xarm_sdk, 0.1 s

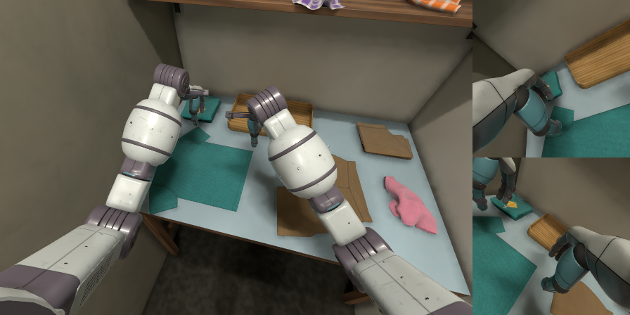R 695 -20 962, 0 0 -100, 100 -3 0, 57, tips 22 20 153, 30 97 155, 6 97 154. L 798 217 959, -1 0 -100, -100 3 1, 58, tips 22 -19 153, 30 -97 155, 6 -97 154. Base. Camera 123 6 1528, 63 5 -78, 8 -100 0
right.set_servo_cartesian([695.3, -19.8, 962.3, 179.7, 0.1, 88.5])
right.set_gripper_position(405)
right.move_thumb(21.6, 19.5, 153.2)
right.move_index(29.6, 96.7, 154.9)
right.move_middle(6.1, 96.6, 154.5)
left.set_servo_cartesian([798.1, 216.7, 958.8, 179.7, 0.1, -91.5])
left.set_gripper_position(412)
left.move_thumb(21.5, -18.9, 153.1)
left.move_index(29.5, -96.9, 155.0)
left.move_middle(6.2, -97.1, 154.4)
base.move(0.0, 0.0, 0.0)

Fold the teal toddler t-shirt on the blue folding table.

right.set_servo_cartesian([703.7, -12.1, 949.3, 179.7, 0.1, 87.0])
right.set_gripper_position(354)
right.move_thumb(21.6, 21.5, 153.2)
right.move_index(29.6, 93.6, 154.9)
right.move_middle(6.1, 93.6, 154.5)
left.set_servo_cartesian([807.4, 226.4, 946.8, 179.7, 0.1, -93.0])
left.set_gripper_position(391)
left.move_thumb(21.5, -21.9, 153.1)
left.move_index(29.5, -95.7, 155.0)
left.move_middle(6.2, -96.1, 154.4)
base.move(-0.1, 0.0, 0.0)
